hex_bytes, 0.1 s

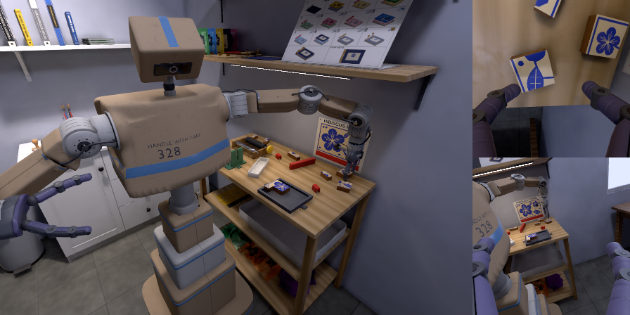R -323 299 376, 89 7 44, 42 25 -88, 126, tips 0 -74 146, 0 74 147. L 520 556 890, 13 98 14, 67 -19 72, 71, tips 0 44 146, 0 -44 147. Base. Camera 634, 0 46 89, 100 1 0

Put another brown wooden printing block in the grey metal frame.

80080080080080080000080080080080080080081A8C482D7ED7D25996FE800800800800800800800800800
